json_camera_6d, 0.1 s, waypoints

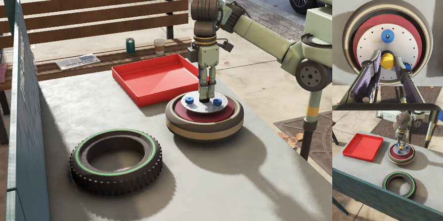R 114 -61 1174, 4 87 49, -31 -46 83, 26. Camera 1547, -4 -87 -49
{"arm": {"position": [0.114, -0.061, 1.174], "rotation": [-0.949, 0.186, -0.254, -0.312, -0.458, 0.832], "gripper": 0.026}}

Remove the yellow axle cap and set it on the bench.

{"arm": {"position": [0.113, -0.069, 1.169], "rotation": [-0.949, 0.184, -0.255, -0.313, -0.458, 0.832], "gripper": 0.001}}
